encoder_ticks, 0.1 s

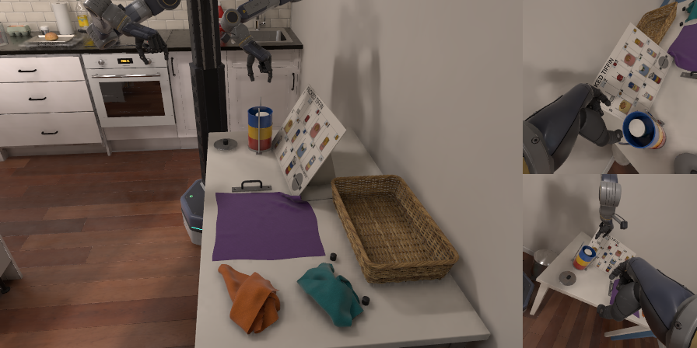R joints 86 66 -61 93 110 -95 -56, 399 -342 1240, 8 19 -98, 42 89 21, 38, tips 15 10 124, 15 84 126, 6 44 74, -10 40 66, -21 39 59. L joints 1 96 -109 88 66 -98 128, 490 27 1143, 3 7 -100, -75 -66 -7, 36, tips 15 -12 124, 15 -82 125, 6 -44 74, -10 -40 66, -22 -39 60. Torso joints 781. Base. Camera 1719 -556 1604, -75 36 -55, 43 90 0
3022,2805,1354,3107,3304,972,1408,38,15,10,124,15,84,126,6,44,74,-10,40,66,-21,39,59,2063,3145,809,3050,2795,933,3506,36,15,-12,124,15,-82,125,6,-44,74,-10,-40,66,-22,-39,60,781,0,0,2048

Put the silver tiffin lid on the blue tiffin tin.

3022,2805,1355,3108,3304,972,1409,38,15,10,124,15,84,125,6,44,73,-10,40,65,-21,39,59,2063,3145,809,3050,2796,933,3506,43,15,-5,125,16,-90,126,6,-46,87,-10,-39,72,-21,-38,62,781,0,0,2048
